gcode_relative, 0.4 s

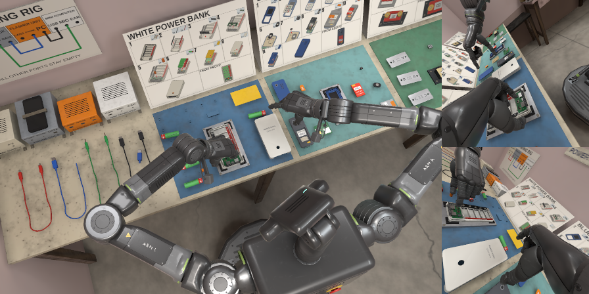R 485 -160 101, 20 17 -97, 74 62 26, 60, tips 15 -4 125, 15 98 126, 6 44 74, -10 40 66, -21 39 60. L 414 80 58, -2 0 -100, -8 100 0, 30, tips 15 -16 124, 15 -79 126, 6 -43 74, -10 -41 66, -22 -39 59. Base. Camera 55 209 1279, 32 -10 -94, -34 -94 -1

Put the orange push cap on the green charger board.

T1 G91 G1 X0.0 Y0.0 Z0.0 A0.0 B0.0 C0.0 S60.3
T2 G91 G1 X2.3 Y35.4 Z-0.6 A0.2 B-0.5 C7.0 S22.9
T2 M100 (thumb) -0.1 -0.3 -0.4
T2 M100 (index) 0.0 2.9 -0.4
T2 M100 (middle) 0.0 -1.0 -0.1
T2 M100 (ring) 0.0 1.0 -0.1
